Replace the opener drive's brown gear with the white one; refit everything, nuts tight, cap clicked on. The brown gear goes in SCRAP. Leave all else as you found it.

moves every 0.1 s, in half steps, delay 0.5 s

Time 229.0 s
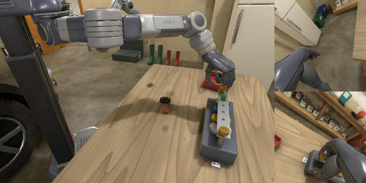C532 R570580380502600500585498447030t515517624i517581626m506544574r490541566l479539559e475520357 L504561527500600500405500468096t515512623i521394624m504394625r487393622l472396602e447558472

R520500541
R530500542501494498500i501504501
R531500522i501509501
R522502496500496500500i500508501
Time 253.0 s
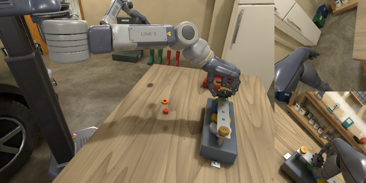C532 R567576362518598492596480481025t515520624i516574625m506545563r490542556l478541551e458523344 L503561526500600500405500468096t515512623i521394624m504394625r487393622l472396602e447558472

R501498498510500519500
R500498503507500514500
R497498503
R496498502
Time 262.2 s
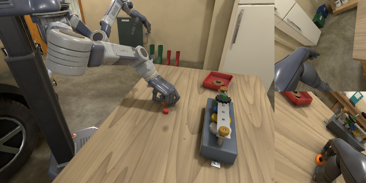C532 R524608393500600500592500460023t516520606i516574607m506544574r490540566l479539560e457530343 L503561526500600500405500468096t515512623i521394624m504394625r487393622l472396602e446558472

Rt500502500i500496501
Ri500496500
Rt499499500i500499500l500500499
Rt500501499i501498498m500500498r500501498l500500498
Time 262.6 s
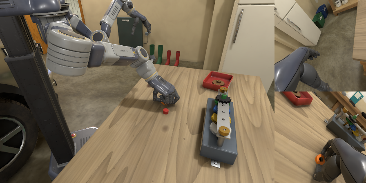C532 R524608393501600500592500460018t517524606i517570607m506544574r490540566l479539560e457530343 L503561526500600500405500468096t515512623i521394624m504394625r487393622l472396602e446558472

Rt500504498i501496497m500500497r500500497l501500497
Ri501496498m500500497r500500497
Rt501506499i501494499m500500497r500500497l501501497
Rm500500497r500500497
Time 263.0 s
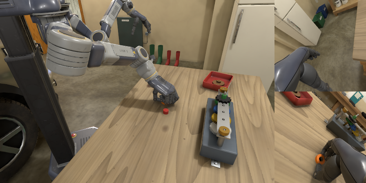C532 R524608393501600500592500460015t517525607i517567608m506543574r490540566l479539560e457530343 L503561526500600500405500468096t515512623i521394624m504394625r487393622l472396602e446558472

Rm500500497r500500497l500500498
Rt501507498i501494498m500500497r500500497l500500498
hold
R499496502m500500497r500501497l500501498
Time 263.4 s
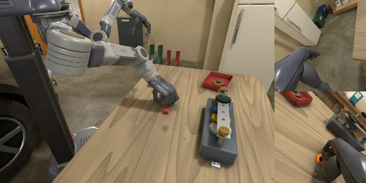C532 R524608393500600500592500460014t517526606i518567607m506544571r490540563l479539557e457530343 L503561526500600500405500468096t515512623i521394624m504394625r487393622l472396602e446558472

R499484502
R501466498t500506498m500500497l500501498
R512442489m500501498r499501498e494458498
R527426478
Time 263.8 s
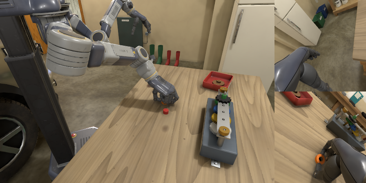C532 R524608393500600500592500460014t518526606i518566608m506544567r490540560l479540554e457530343 L503561526500600500405500468096t515512623i521394624m504394625r487393622l472396602e446558472

R547426464
R562432453i500493497m500501499r500502499
R570436450500502500500
R570436450e515474513
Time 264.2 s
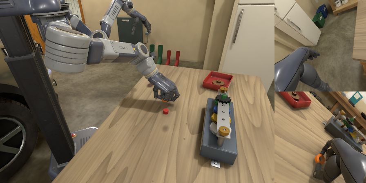C532 R525604393500600500592500460014t518526606i518567608m506544564r490541557l478541552e456528342 L503561526500600500405500468096t515512623i521394624m504394625r487393622l472396602e446558472

R569436448e517476514
R569434448e521484516
R569436448e527490518
R567438447
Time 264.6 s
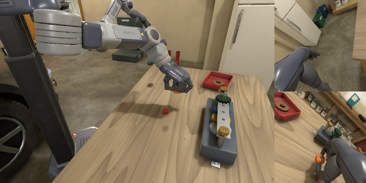C532 R537588384500600500592500460014t518526606i517566608m506545563r490542556l478541551e455519342 L503561526500600500405500468096t515512623i521394624m504394625r487393622l472396602e446558472

R567448450
R563464454498502499500
R540496469
R515518486
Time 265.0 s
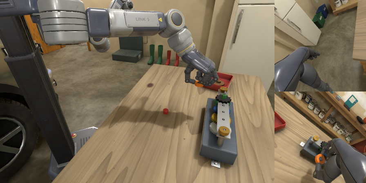C532 R552575373500600501591500459015t518526606i517566608m506545563r490543556l478541551e458514345 L503561527500600500405500468096t515512623i521394624m504394625r487393622l472396602e446558472

R500518497
hold
hold
hold
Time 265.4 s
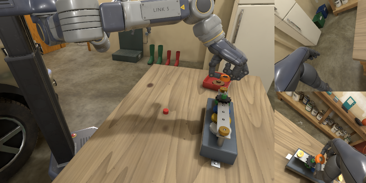C532 R567566362500600500591500459015t518526606i517566608m506545563r490543556l478541551e466514350 L503561526500600500405500468096t515512623i521394624m504394625r487393622l472396602e446558472

R497508500497498495500
R494518500495496490500e489504491
R492526501493494486500e485506487
R492528501490492484500
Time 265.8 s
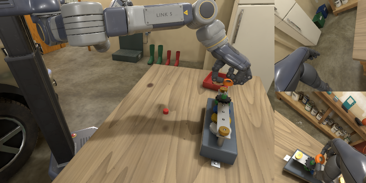C532 R568569362500600500591500459015t518526606i517566608m506545563r490543556l478541551e467516351 L503561526500600500405500468096t515512623i521394624m504394625r487393622l472396602e446558472

R493530502490494484500
R495528503493498486500
R496522505497498492500
R497512503
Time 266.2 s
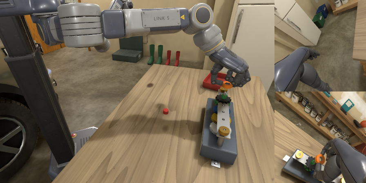C532 R568572361505600498592495461015t518526606i517566608m506545563r490543556l478541551e466517349 L503561526500600500405500468096t515512623i521394624m504394625r487393622l472396602e446558472

R498504499
R500500497
R500500500
R502500501502502501500
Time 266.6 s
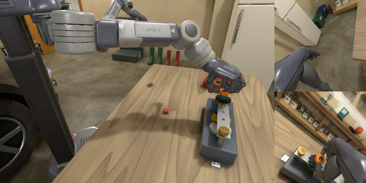C532 R567578361516598492592483464015t518526606i517566608m506545563r490543556l478541551e462520346 L503561526500600500405500468096t515512623i521394624m504394625r487393622l472396602e446558472

R500500500503502508500
R498498499508500515500
R500496500510500519500
R500496500510500519500
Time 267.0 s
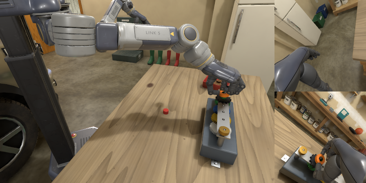C532 R568579361516598492592482465015t518526606i517566608m506545563r490543556l478541551e462521346 L503561527500600500405500468096t515512623i521394624m504394625r487393622l472396602e447558472

R499498502505498512500
R496498502502500504500
R496498502e505494504
R496498502500500500500
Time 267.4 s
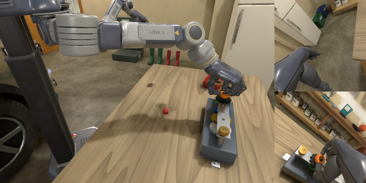C532 R568580361508600496593491464015t518526606i517566607m506545563r490543556l478541551e463521347 L503561526500600500405500468096t515512623i521394624m504394625r487393622l472396602e446558472

hold
hold
hold
hold
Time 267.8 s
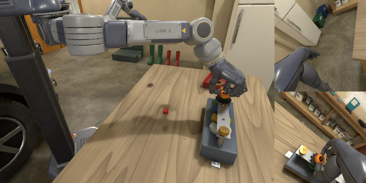C532 R568580361501600500593499464015t518526606i517566607m506545563r490543556l478541551e466522349 L503561526500600500405500468096t515512623i521394624m504394625r487393622l472396602e446558472

hold
R496504502
R497508503
R499510502
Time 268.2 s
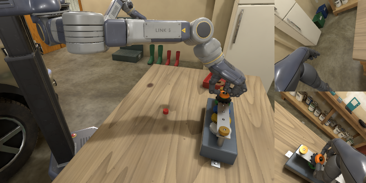C532 R568580361500600500593500464015t518526606i517566607m506545563r490543556l478541551e466521349 L503561526500600500405500468096t515512623i521394624m504394625r487393622l472396602e446558472

R497508500
hold
hold
hold
hold
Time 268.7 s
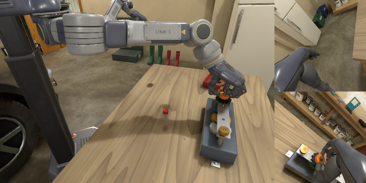C532 R568582361500600500593500464015t518527606i517566608m506545563r490543556l478541551e466521349 L503561526500600500405500468096t515512623i521394624m504394625r487393622l472396602e446558472

hold
hold
hold
Rt500503499i501496499
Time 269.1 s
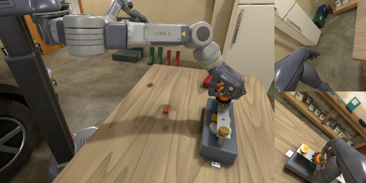C532 R568582361501600500593499464015t518527606i517566607m506545563r490543556l478541551e466522349 L503561526500600500405500468096t515512623i521394624m504394625r487393622l472396602e446558472

Rt499500500i500499500
Rt500498500i500501500
Rt500497500i500503500
Rt500496500i500504500
Rt499493500i499508499m500499503r500499502l500499502
Rt498494500i499507500m500499506r500496503l500499504
R496496502r500499505l500499503
Rm500500506r500499503l501499505
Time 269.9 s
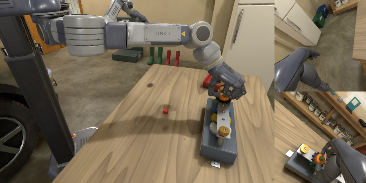C532 R568582361501600500593499464017t518525607i517568608m506545563r490543556l478541551e467522349 L503561526500600500405500468096t515512623i521394624m504394625r487393622l472396602e446558472

Rm500500505r500501505l501499504
Rm500499505r500499505l501499504
Rr500499505l500500502
R499492502r500500502l500500501
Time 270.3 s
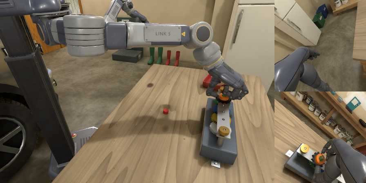C532 R568583361500600500593500464027t517518607i516575607m506544567r490541558l478540554e466522349 L503561526500600500405500468096t515512623i521394624m504394625r487393622l472396602e446558472

R499484502m500500501r500500501
R496470502
R496458502
R496456502
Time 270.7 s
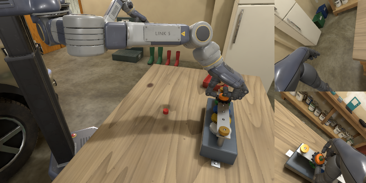C532 R568582361500600500593499464028t516518607i516576608m506544573r490540564l479539559e466522349 L503561526500600500405500468096t515512623i521394624m504394625r487393622l472396602e446558472

R497466500
R497480500
hold
hold
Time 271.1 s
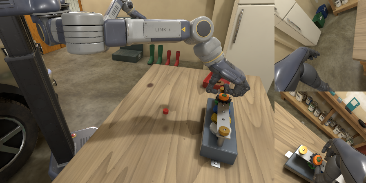C532 R568578361501600500593499464027t516518607i516576608m506543574r490540566l478539559e466521349 L503561526500600500405500468096t515512623i521394624m504394625r487393622l472396602e446558472

hold
Rt500499501i499501502
Rt501495508i498507510
Rt502486516i498518516
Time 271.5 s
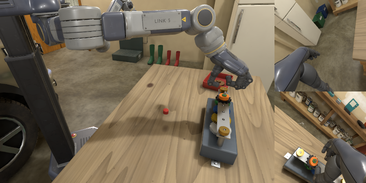C532 R567572361501600500593499464028t516518607i516576608m506543574r490540566l478539559e466518349 L503561526500600500405500468096t515512623i521394624m504394625r487393622l472396602e446558472

Rt500476515i500523513
Rt500476508i501517506
Rt498485502i501511500
Rt498493499
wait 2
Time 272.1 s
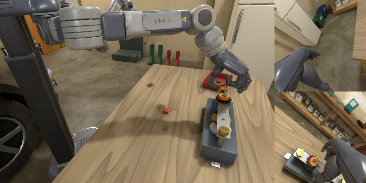C532 R567572361500600500593499464043t518509619i514590622m506543574r490540566l478539559e466518349 L503561526500600500405500468096t515512623i521394624m504394625r487393622l472396602e446558472

hold
hold
hold
R499480502e503486505
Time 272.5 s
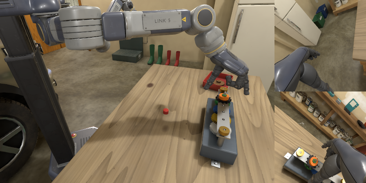C532 R567572361500600500593499464072t515488623i515605624m506543574r490540566l478539559e466518349 L503561526500600500405500468096t515512623i521394624m504394625r487393622l472396602e446558472

R493464505t500508502i500490502
R468458512t500516502i500482502
R440468520500502500500
R420494525i500488500
R406524532500502500500i500489500
R402540534500504500500i500489500
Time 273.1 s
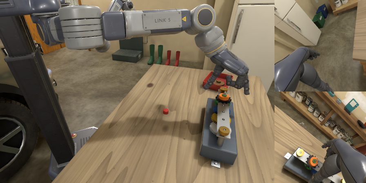C532 R568571361500600500593500464072t515488623i515606624m506543574r490540566l478539559e466517350 L503561526500600500405500468096t515512623i521394624m504394625r487393622l472396602e446558472

R403542535t500500498i500489500
R403542535500502500500t500506499i500490500
R405548534500504500500t500509500i500494500
R420562528t500510500i500496500e469518487
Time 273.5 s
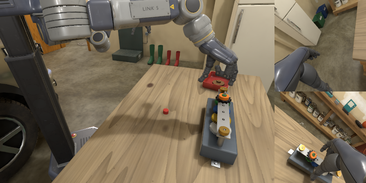C532 R557566365501600500593499463048t515503626i515588626m506543574r490540566l478539559e458512345 L503561527500600500405500468096t515512623i521394624m504394625r487393622l472396602e446558472

R442572521t500511500i500498500e487528491
R467564514t500510500e498534493
R486546507t500501499i500496499e501528496
R495524503t501504499i501492498m500500498r500500499l500500499
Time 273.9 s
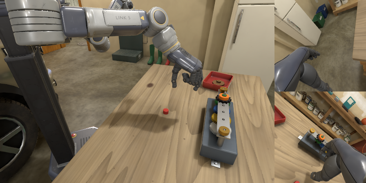C532 R536575372502600499592498461038t515506625i515574626m506543574r490540566l478539559e445513339 L503561526500600500405500468096t515512623i521394624m504394625r487393622l472396602e446558472

Rt500501500i500499500m500501500r500500501l501500500
Rt500506500i500497500m500500499r500500499
Rt500509499i500495499m500500498r500500498l500500498
R497500500t500501500i500501500m500500501r500500501l500500501
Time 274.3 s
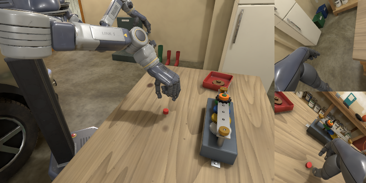C532 R523589376502600499591498459024t515519625i515571626m506543574r490540566l478539559e440518337 L503561526500600500405500468096t515512623i521394624m504394625r487393622l472396602e446558472

R497512500t500499500i500505500r500500501l500500501
R496528502i499506501
R496542502
R496548502e510530501
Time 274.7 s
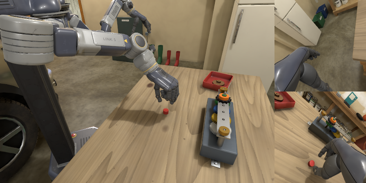C532 R523592376501600499591498460019t515522624i516567625m506544573r490540566l479539559e440520337 L503561527500600500405500468096t515512623i521394624m504394625r487393622l472396602e447558472

R496538502
R497522500
hold
R499500502
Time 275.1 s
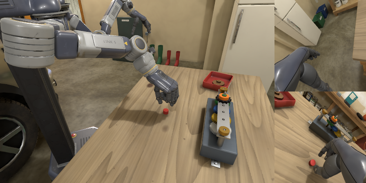C532 R523595376501600499591499460018t515524624i516569625m506544574r490540566l479539560e441522336 L503561526500600500405500468096t515512623i521394624m504394625r487393622l472396602e447558472

Rt500504500i500496500
Rt500505500i500495500
Ri500495500
Rt500504500i500495500
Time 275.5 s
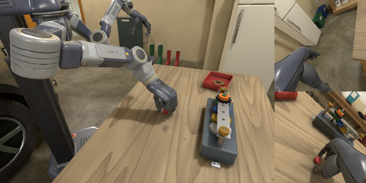C532 R522604376501600499591499460018t515524624i515570625m506544574r490540566l479539560e442528336 L503561526500600500405500468096t515512623i521394624m504394625r487393622l472396602e446558472

Rt500503500i501495500
Rt500504500i501495500
Rt500501500i500497500
Rt500504499i500496499m500500499
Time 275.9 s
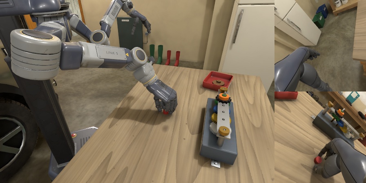C532 R522604376501600499591499460015t515526624i515567625m506544574r490540566l479539560e442528336 L503561526500600500405500468096t515512623i521394624m504394625r487393622l472396602e446558472

Rt501509498i501491497m500500497r500500497l500500498
Rt501513496i502488495l501500497
Ri502489496m500500497r500500497
Rt501514496i502488496m500500497r500500497l501501497
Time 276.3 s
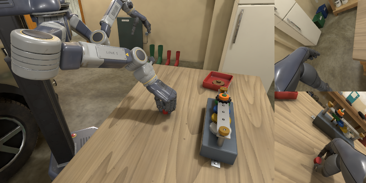C532 R522604376501600499591499460009t515529624i516562626m506544574r490540566l479539560e442528336 L503561526500600500405500468096t515512623i521394624m504394625r487393622l472396602e446558472

Rm500500497r500500497
Rm500500497r500500497l500500498
Rm500500497r500500497l500500498
R497496503
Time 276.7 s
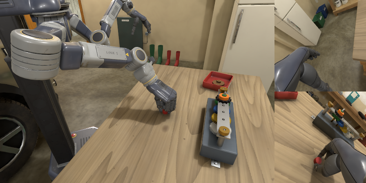C532 R522604376501600499591499460008t515529624i516560625m506544572r490540564l479539558e442528336 L503561526500600500405500468096t515512623i521394624m504394625r487393622l472396602e446558472

R499484502m500500497r500501497l500501498
R500470500
R508448497m500500497l500501498
R521428494e506456505
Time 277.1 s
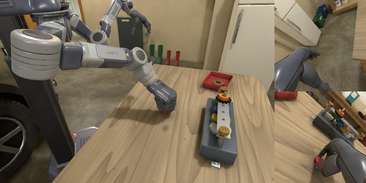C532 R522604376501600499591498460007t515530624i516561625m507544569r490540561l479540555e442528336 L503561526500600500405500468096t515512623i521394624m504394625r487393622l472396602e446558472

R543426487m500501498r499501499l500501499e518452510
R562432480e528462514
R573438476e538476517
R576442476r500502499e544486520
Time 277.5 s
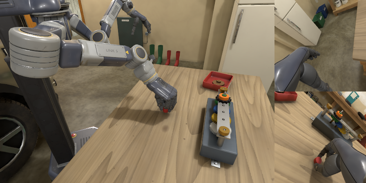C532 R523601376501600499591498460007t515530624i516560625m507544565r491541557l479541553e441526336 L503561526500600500405500468096t515512623i521394624m504394625r487393622l472396602e446558472

R578444475e545490521
R578444475e546488524
R578442475e550490528
R576446476e553498530
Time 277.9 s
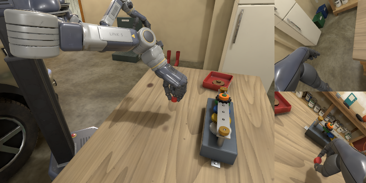C532 R532586373501600499591499460008t515530624i516561625m507545563r490541556l478542551e445517338 L503561527500600500405500468096t515512623i521394624m504394625r487393622l472396602e447558472

R573460476e552504532
R567478478e551510533
R542500486
R515518495
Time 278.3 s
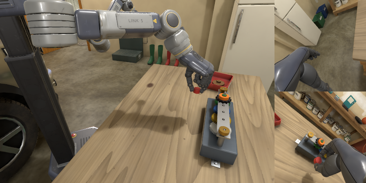C532 R549574368501600499592499460008t515530624i516561625m507545563r490543556l478542551e454514343 L503561526500600500405500468096t515512623i521394624m504394625r487393622l472396602e447558472

R500516497
hold
hold
hold
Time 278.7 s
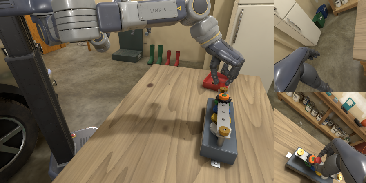C532 R566566363501600499592499460008t515530624i516561625m507545563r490543556l478542551e465514350 L503561526500600500405500468096t515512623i521394624m504394625r487393622l472396602e446558472

R497508503498500499500
R496516502497500497500
R497516500
R497514500
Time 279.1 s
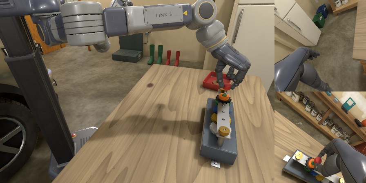C532 R568569362501600499591499460008t515530624i516561625m507545563r490543556l478542551e467516350 L503561526500600500405500468096t515512623i521394624m504394625r487393622l472396602e447558472

R497514503
R497512503
hold
R497500500
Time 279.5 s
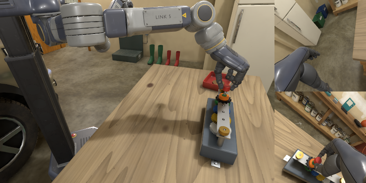C532 R568571362502600498591497460008t515530624i516561625m507545563r490543556l478542551e467517350 L503561527500600500405500468096t515512623i521394624m504394625r487393622l472396602e447558472

hold
hold
Rt501507498i501494498
Rt501500500i500499500
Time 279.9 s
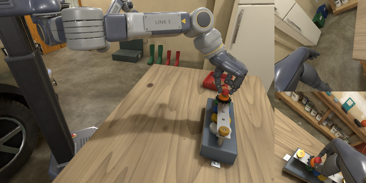C532 R568574362502600498591497460008t515530624i516561625m507545563r490543556l478542551e467519350 L503561526500600500405500468096t515512623i521394624m504394625r487393622l472396602e447558472

Rt500498500i500502500
Rt500497500i500503500
Rt500496500i500504500
hold
Ri500504500m500498503r500498504l500498502
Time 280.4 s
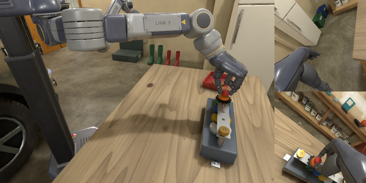C532 R568575361502600498591497460008t515530624i516561625m507545563r490543556l478542551e467519350 L503561526500600500405500468096t515512623i521394624m504394625r487393622l472396602e447558472

Rm500499506l501498503
Ri500503500r500498507l501498505
Rm500500506l500499503
Rm500500502r500500504
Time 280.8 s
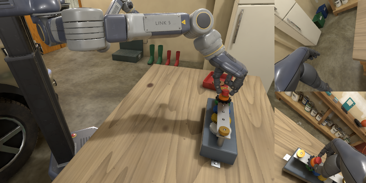C532 R568575361502600498591497460014t515526624i516565625m507545563r490543556l478542551e467519350 L503561526500600500405500468096t515512623i521394624m504394625r487393622l472396602e447558472

R497496503m500500502r500500502l500500502
R497490503502500501500m499500502r500500502
R497482503503500503500r500500502
R499476502503500503500m500500502l500500502
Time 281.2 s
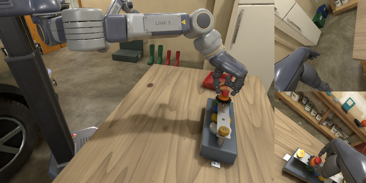C532 R568575361502600498591497460016t515525624i516568625m507544568r490541561l479539555e467519350 L503561526500600500405500468096t515512623i521394624m504394625r487393622l472396602e447558472

R499474502m500500502e505484507
R496478502m500500502
Rl501500501
hold
